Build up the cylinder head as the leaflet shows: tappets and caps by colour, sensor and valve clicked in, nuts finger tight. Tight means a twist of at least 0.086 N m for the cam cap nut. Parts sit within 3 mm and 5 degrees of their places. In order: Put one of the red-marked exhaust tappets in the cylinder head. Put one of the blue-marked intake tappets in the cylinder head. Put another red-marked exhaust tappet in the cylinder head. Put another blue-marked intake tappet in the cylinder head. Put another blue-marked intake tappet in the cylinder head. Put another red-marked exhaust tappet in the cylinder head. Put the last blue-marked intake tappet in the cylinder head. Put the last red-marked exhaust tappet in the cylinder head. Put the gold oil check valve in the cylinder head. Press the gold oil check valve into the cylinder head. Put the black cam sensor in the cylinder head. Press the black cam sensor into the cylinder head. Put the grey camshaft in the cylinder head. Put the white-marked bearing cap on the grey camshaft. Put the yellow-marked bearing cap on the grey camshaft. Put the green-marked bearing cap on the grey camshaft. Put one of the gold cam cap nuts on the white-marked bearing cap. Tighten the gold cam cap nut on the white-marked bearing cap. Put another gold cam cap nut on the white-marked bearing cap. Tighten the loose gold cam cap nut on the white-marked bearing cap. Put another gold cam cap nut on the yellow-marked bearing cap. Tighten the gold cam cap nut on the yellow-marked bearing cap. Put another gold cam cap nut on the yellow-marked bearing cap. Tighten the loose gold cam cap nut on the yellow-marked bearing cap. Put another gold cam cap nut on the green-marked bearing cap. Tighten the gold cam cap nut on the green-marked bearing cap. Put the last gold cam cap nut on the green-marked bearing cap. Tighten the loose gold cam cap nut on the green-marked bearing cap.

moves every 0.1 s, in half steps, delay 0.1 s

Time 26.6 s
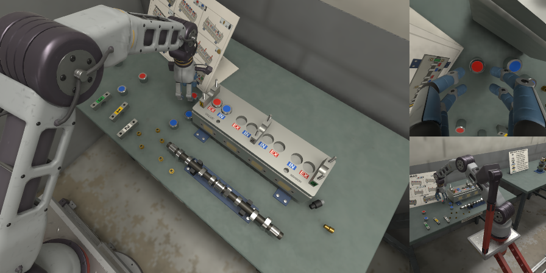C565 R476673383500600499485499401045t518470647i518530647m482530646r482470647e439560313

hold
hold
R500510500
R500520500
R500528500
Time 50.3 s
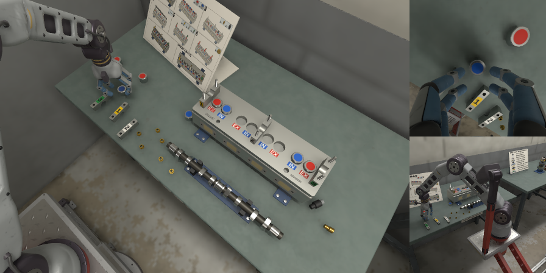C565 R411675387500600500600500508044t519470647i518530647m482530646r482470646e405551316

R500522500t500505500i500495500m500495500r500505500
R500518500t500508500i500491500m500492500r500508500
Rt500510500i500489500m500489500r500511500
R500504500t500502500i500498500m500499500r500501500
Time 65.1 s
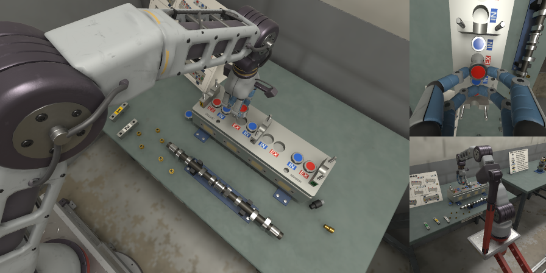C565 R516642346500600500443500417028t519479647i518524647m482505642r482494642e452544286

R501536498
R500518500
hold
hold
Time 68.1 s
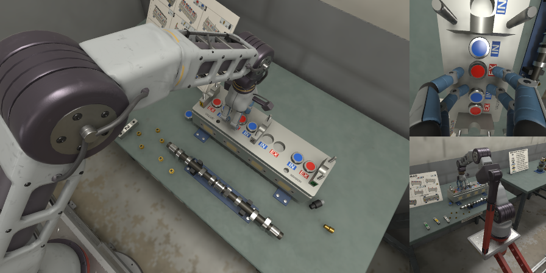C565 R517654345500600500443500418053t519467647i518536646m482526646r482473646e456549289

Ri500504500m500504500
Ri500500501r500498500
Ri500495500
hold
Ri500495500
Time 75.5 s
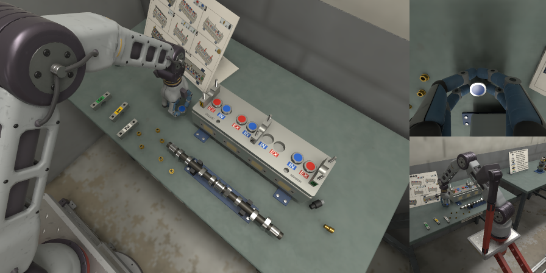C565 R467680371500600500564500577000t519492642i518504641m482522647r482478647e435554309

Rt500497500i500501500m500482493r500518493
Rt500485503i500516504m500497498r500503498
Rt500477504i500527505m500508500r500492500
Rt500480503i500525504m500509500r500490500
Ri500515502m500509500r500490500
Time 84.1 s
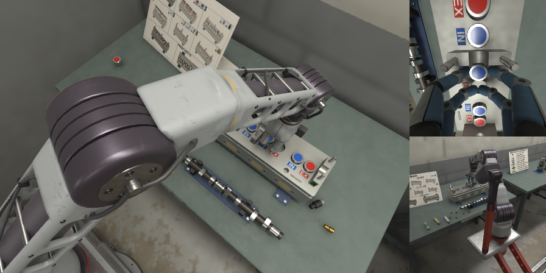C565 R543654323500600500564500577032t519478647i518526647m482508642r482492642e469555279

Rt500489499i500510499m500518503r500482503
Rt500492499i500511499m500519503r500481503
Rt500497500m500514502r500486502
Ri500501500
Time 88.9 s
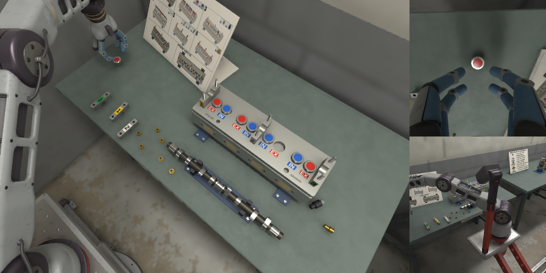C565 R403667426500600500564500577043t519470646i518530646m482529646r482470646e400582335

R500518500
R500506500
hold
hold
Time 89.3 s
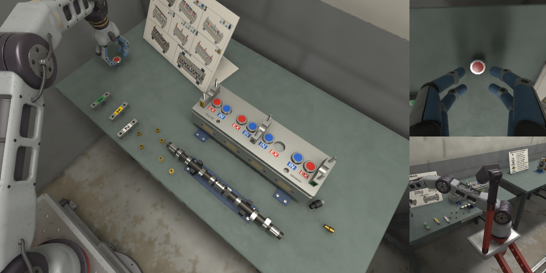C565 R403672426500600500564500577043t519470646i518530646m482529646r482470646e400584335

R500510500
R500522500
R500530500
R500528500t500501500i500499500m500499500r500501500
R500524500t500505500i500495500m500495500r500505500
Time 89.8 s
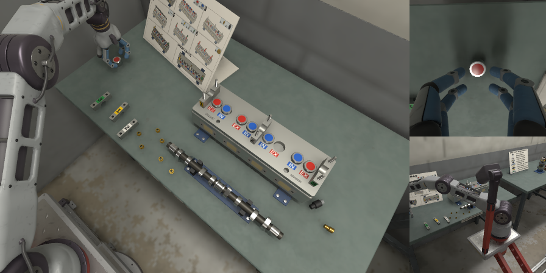C565 R403676426500600500564500577043t519470646i518530646m482529646r482470646e400586336

R500516500t500508500i500492500m500492500r500508500
R500508500t500510500i500490500m500490500r500511500
Rt500502500i500499500m500499500r500501500
Rt500506498i500490497m500492497r500508497
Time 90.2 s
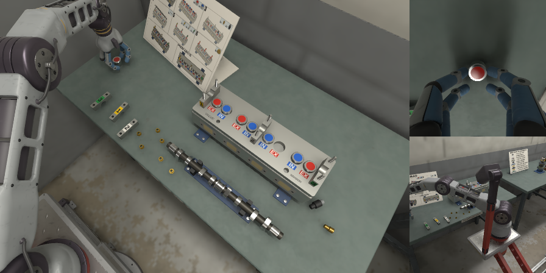C565 R403680426500600500564500577031t519477647i518524647m482522646r482477646e400588337

Rt500512495i500481493m500484494r500515494
Rt500516493i500475490m500479491r500521491
Ri500476491m500486494r500514494
R502496501t500518494i500473490m500491497r500509497
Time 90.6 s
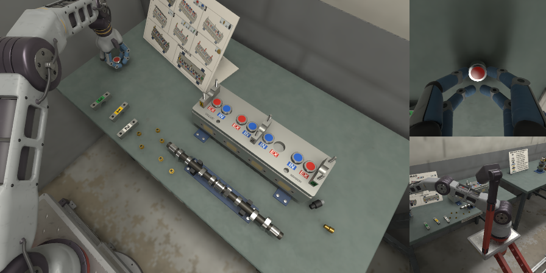C565 R403680426500600500564500577029t519478646i518523646m482507641r482492641e400588337

R500484500
R500466500i500474490
R501440498
R508418494
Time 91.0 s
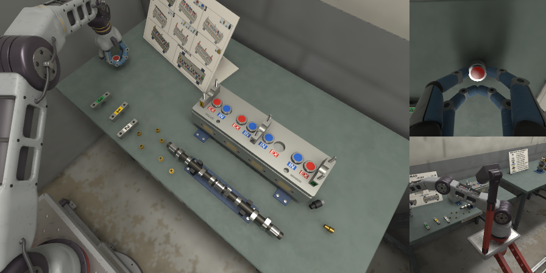C565 R403677426500600500564500577028t519478646i518523646m482506641r482494641e400586336

R521400484
R536392473
R555396460
R568406447
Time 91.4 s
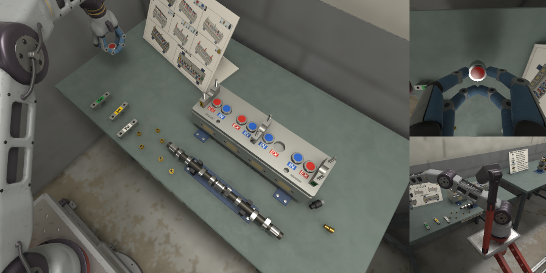C565 R407657423500600500564500577028t519478646i518523646m482506641r482494641e402574331

R581420437
R586432434
R593444432
R596452429
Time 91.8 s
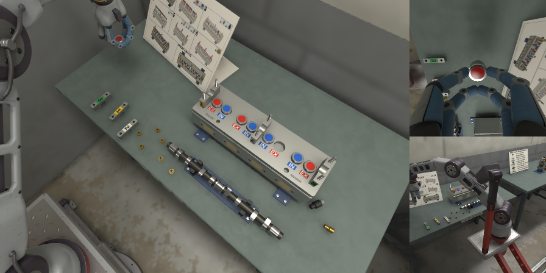C565 R423640411500600500564500577028t519478646i518523646m482506641r482494641e410556319

R599460426
R600466424
R601470423
R601474423
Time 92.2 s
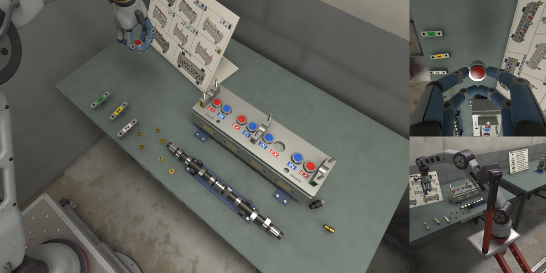C565 R444631395500600500564500577028t519478646i518523646m482506641r482494641e419545308

R603478424
R603480424
R604484423
R602488421
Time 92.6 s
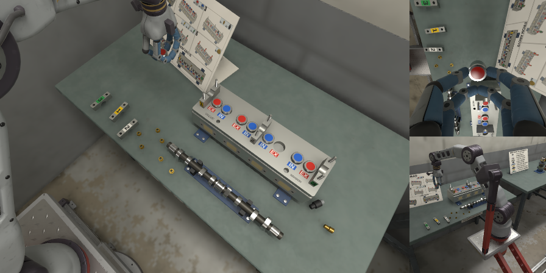C565 R466626379500600500564500577028t519478646i518523646m482506641r482494641e427539297

R602490421
R603492424
R604496423
R604498423
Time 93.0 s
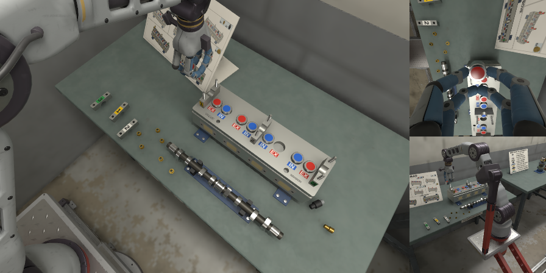C565 R488624363500600500563500577028t519478646i518523646m482506641r482494641e436537289

R604500423
R604504423
R604508423
R604512423
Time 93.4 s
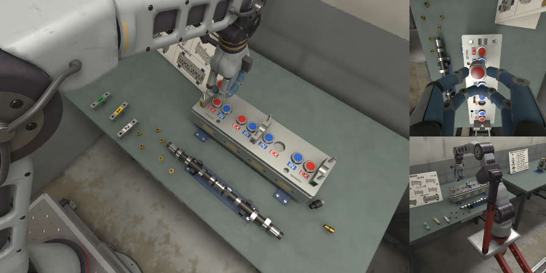C565 R510624347499600500564500577028t519478646i518523646m482506641r482494641e445538283

R603516424
R603520424
R599530426
R593538429
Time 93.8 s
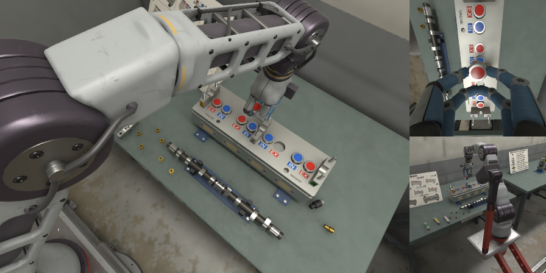C565 R532627331499600500563500577028t519478646i518523646m482506641r482494641e458543278

R577548442
R559556458
R535564474
R516564487
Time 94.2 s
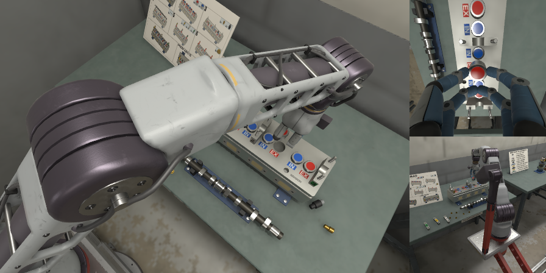C565 R549637319499600500564500577028t519478646i518523646m482506641r482494641e469552275

R505552497
R502536501
R500518500
hold
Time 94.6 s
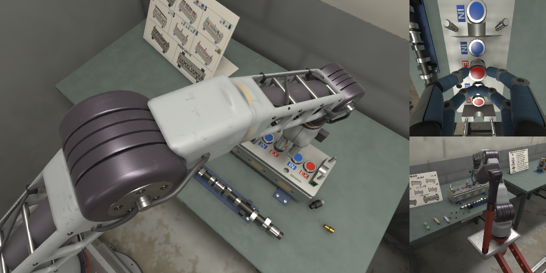C565 R551648317500600500564500577028t519478646i518523646m482506641r482494641e472556275

hold
hold
R500504500
R500510500
R500512500
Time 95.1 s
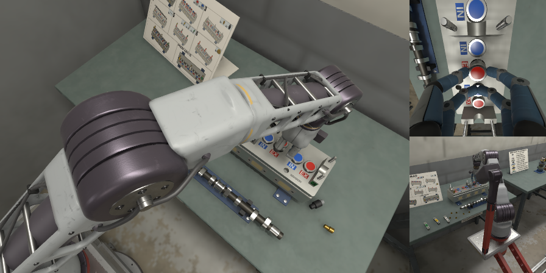C565 R551649317500600500564500577028t519478646i518523646m482506641r482494641e473556275

R500508500
R500506500
R500508500
R500510500
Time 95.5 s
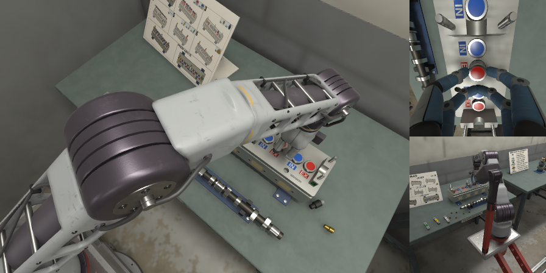C565 R551651317500600500564500577028t519478646i518523646m482506641r482494641e473557275

R500512500
R501514498
R500510500
hold
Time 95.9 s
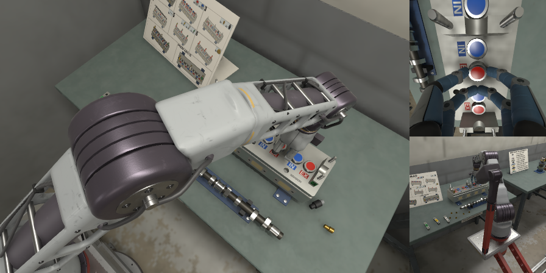C565 R551653317500600500564500577028t519478646i518523646m482506641r482494641e474558276

hold
hold
R500500500t500510497i500487496m500496498r500504498
Rt500501500i500499500m500499500r500501500
Rt500499500i500501500m500501500r500499500
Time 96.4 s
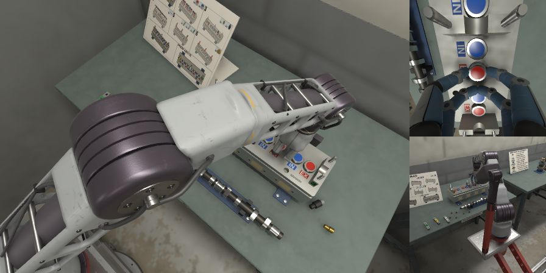C565 R551654317500600500564500577029t519478647i518523646m482506641r482494641e474558276

hold
Rt500499500i500500499m500501500r500499500
Rm500501500r500499500
Rt500495500i500504500m500505501r500495501
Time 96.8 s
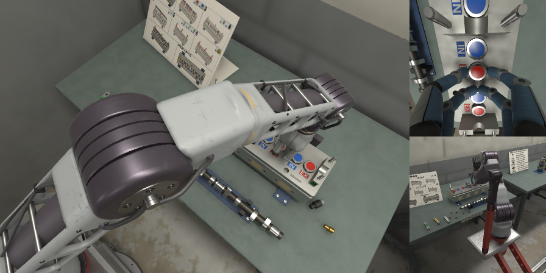C565 R551654317500600500564500577033t519476647i518525646m482507642r482492642e474558276

Rt500490499i500509500m500516503r500484503
Rt500489500i500510501m500520504r500480504
Rt500495500i500506500m500517503r500483503
Rt500501500i500501500m500511502r500490502
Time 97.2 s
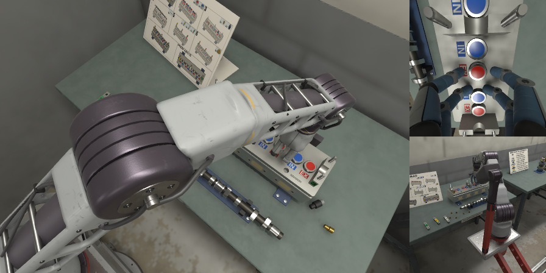C565 R551654317500600500564500577049t519467646i518532646m482520645r482479645e474558276

Ri500499500r500495501
Ri500498500
Rm500502500
hold
Rr500499500
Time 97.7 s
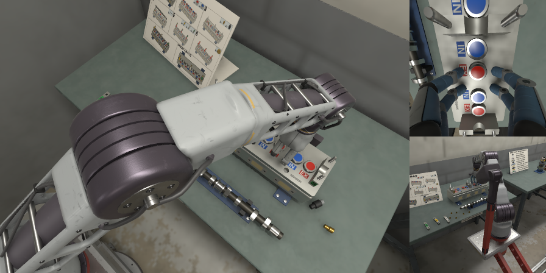C565 R551654317500600500564500577048t519468646i518532646m482532646r482469646e474558276

hold
R500492500
R500478500500502500500
R501454496500506500500t500503500i500497500m500497500r500503500
R506432490500514500500t500507500i500493500m500493500r500507500
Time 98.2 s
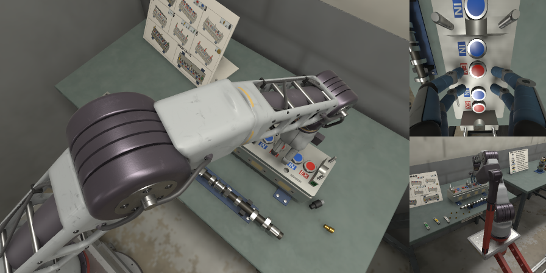C565 R551651317500600500564500577048t519468646i518532646m482532646r482469646e473557276

R515424479500532500500t500509500i500490500m500490500r500510500
R524428465500554500500t500505500i500495500m500495500r500505500
R530440455500568500500t500505500i500495500m500495500r500505500
R534456450500574500500t500502499i500496499m500497499r500504499
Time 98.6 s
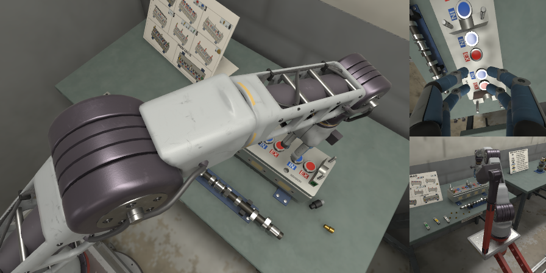C565 R555636312500600500584500555031t519476646i518524646m482524646r482477646e472554272

R535470449502578501500t500508498i500488497m500488497r500512497
R534480447502578501500t500501500i500499500m500499500r500501500
R534486447499578502500t500504499i500494498m500494498r500506498
R535492449499578502500t500497502i500504502m500504502r500495502
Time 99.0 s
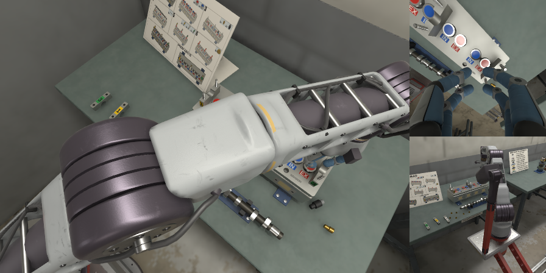C565 R562630301500600501600500502020t519481646i518518645m482518645r482483645e475554267

R535498449500580500500t500498501
R535502449500580500500
R535506449498578499500t500499500
R535508449498578499500
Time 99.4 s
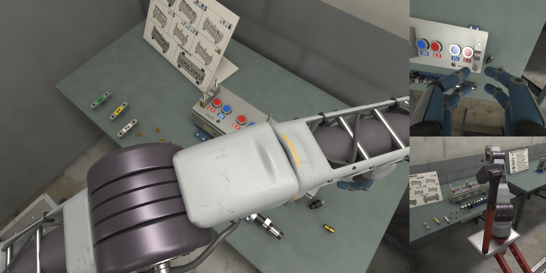C565 R570629290499600501584501446024t519480647i518520647m482520647r482480647e480558262

R534514450500578500500
R535520449500578500500
R534526450500578500500
R534530450500578500500
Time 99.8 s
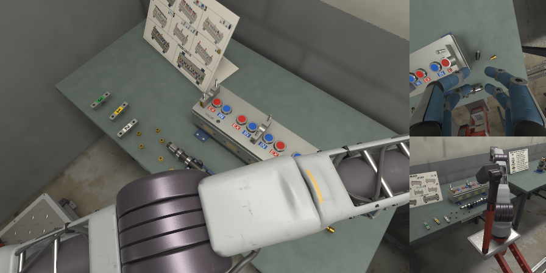C565 R577632279500600500542500409025t519479647i518520647m482520647r482479647e485564257

R534540450500578500500
R535548449500576500500
R534562453500574500500
R530580455500570500500
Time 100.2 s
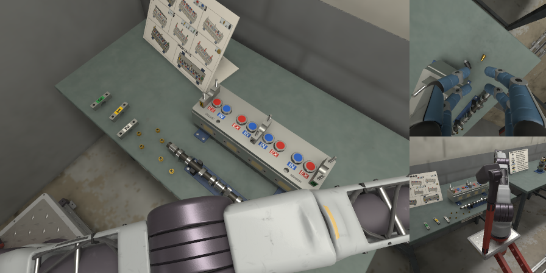C565 R584641269500600501487501401025t519479647i518520647m482520647r482479647e491573253

R525596464498558499500
R520606473498542499500
R513602485500526500500
R506588492500514500500
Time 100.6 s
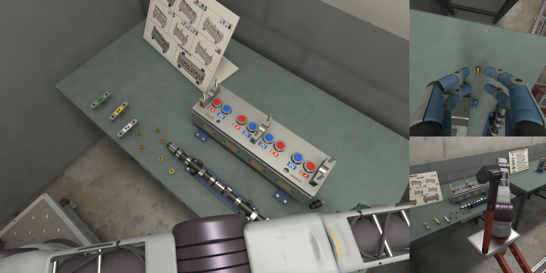C565 R589662262500600500450500413025t519479647i518520647m482520647r482479647e497584249

R503566497
R501546498
R500528500
hold
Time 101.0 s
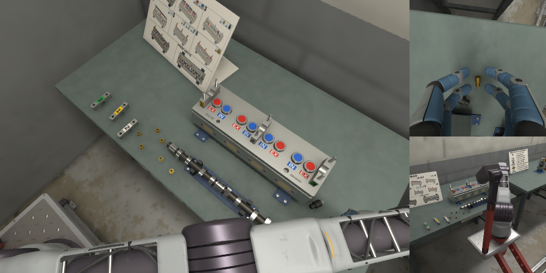C565 R590675261500600500447500415025t519479647i518520647m482520647r482479647e499591249

hold
hold
R501510498500502500500
R503522497
R501530498
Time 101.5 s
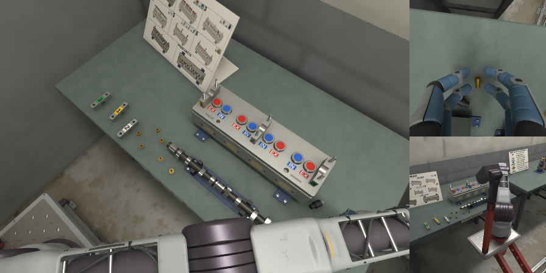C565 R590676261500600500447500415025t519479647i518520647m482520647r482479647e499592249

R500528500t500502500i500498500m500498500r500502500
R500522500t500505500i500494500m500495500r500505500
R500516500m500495500r500506500
R500510500t500505500i500494500m500494500r500506500
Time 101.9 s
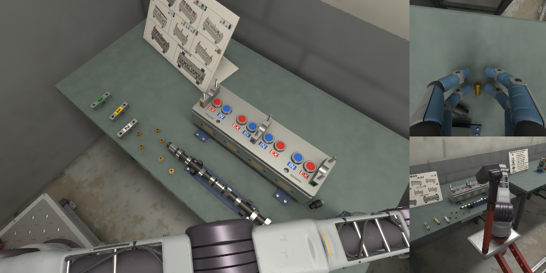C565 R590682261500600500446500416021t519481647i518518647m482519647r482481647e500595249

Rt500505500i500494500m500494500r500506500
Rt500505500i500494500m500494500r500506500
Rt500505500i500494499m500500499r500501499
Rt500505500i500494500m500500499
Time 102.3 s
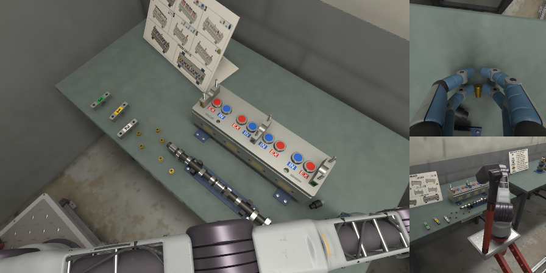C565 R590683261500600500446500416007t519488647i518511647m482515648r482486648e500596249

Rt500505500i500495500r500500499
R500500500t500505500
Rt500502499i500496498m500495498r500505498
Rt500502498i500495497m500494498r500507498
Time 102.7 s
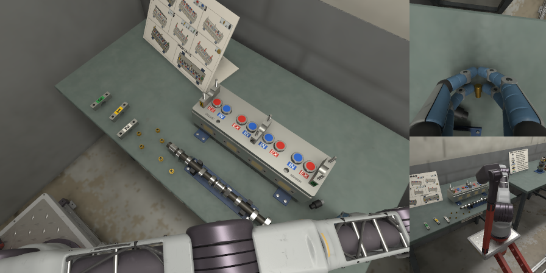C565 R590683261500600500446500416000t519493647i518507647m482515647r482485647e500596249

Rm500494498
Ri500496498
hold
R500498500
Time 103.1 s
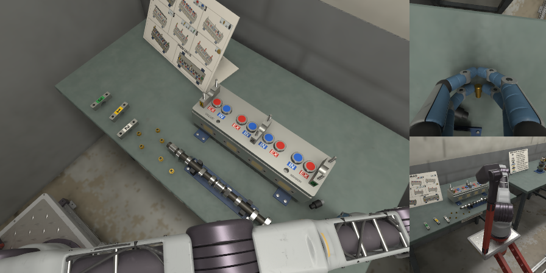C565 R590683261500600500446500416000t519493646i518505646m482515647r482486647e500596249

R500484500
R500466500500500497500
R499444502501500496500
R496424505501500493500
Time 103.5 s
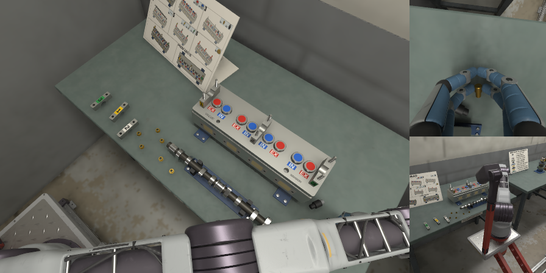C565 R590680261500600500446500416000t519493646i518505646m482515647r482487647e500593249

R487404510502498488500
R477390518502494486500
R466390529503490481500
R455400538502486476500
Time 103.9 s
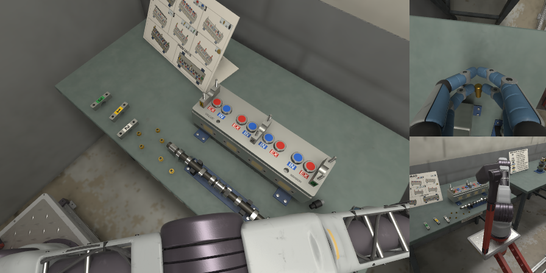C565 R588661263508600501448506415000t519493646i518505646m482515647r482487647e493574249

R442410548503484471500
R435422555504480467500
R429436563504478464500r500505498
R423446564504478461500
